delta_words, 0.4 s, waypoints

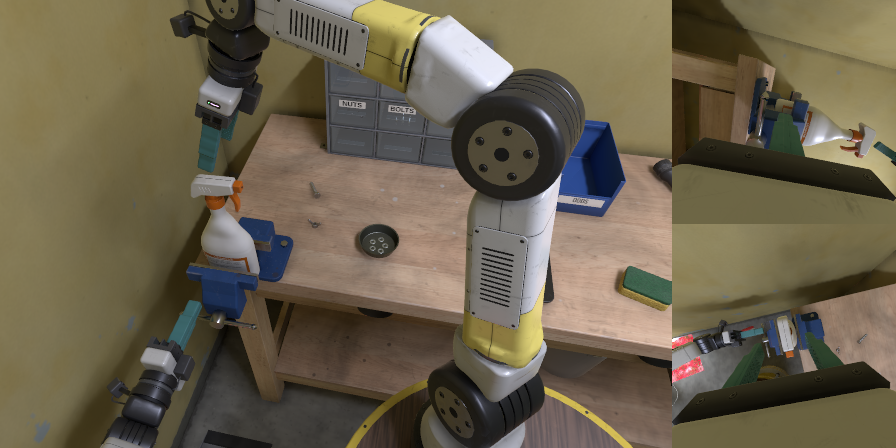R -196 474 591, -34 94 7, 21 0 98, 69. L -291 799 496, 21 0 98, 0 -100 0, 0. Camera 881, -1 74 67, 100 1 0

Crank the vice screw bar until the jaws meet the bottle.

R right 3 up 7 tipaway 0 L away 2 tipaway 0
